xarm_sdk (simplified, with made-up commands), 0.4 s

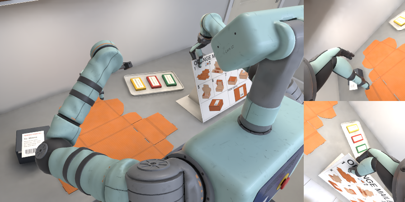R 488 -452 1037, -49 2 -87, 87 -1 -49, 0, tips 13 32 104, 18 41 105, 2 42 104. L 516 78 1106, 0 0 -100, -100 0 0, 81, tips 13 10 103, 18 -89 104, 3 -89 105. Base. Camera -118 450 1669, 54 -56 -63, -66 -75 10
right.set_servo_cartesian([488.0, -452.0, 1036.7, -150.7, -0.4, 88.8])
right.set_gripper_position(0)
right.move_thumb(12.7, 32.4, 104.2)
right.move_index(17.9, 41.5, 105.3)
right.move_middle(1.5, 42.1, 104.0)
left.set_servo_cartesian([515.6, 78.4, 1106.0, 179.9, 0.1, -90.0])
left.set_gripper_position(850)
left.move_thumb(12.8, 10.3, 103.3)
left.move_index(17.8, -89.0, 104.3)
left.move_middle(3.4, -89.5, 105.3)
base.move(0.0, 0.0, 0.0)

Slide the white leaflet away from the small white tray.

right.set_servo_cartesian([486.9, -509.7, 1036.5, -150.7, -0.1, 88.9])
right.move_thumb(17.3, 62.1, 87.4)
right.move_index(14.7, 18.3, 92.5)
right.move_middle(3.9, 33.3, 99.1)
left.set_servo_cartesian([515.5, 78.7, 1105.8, 179.8, 0.2, -90.0])
base.move(0.0, 0.1, 0.0)
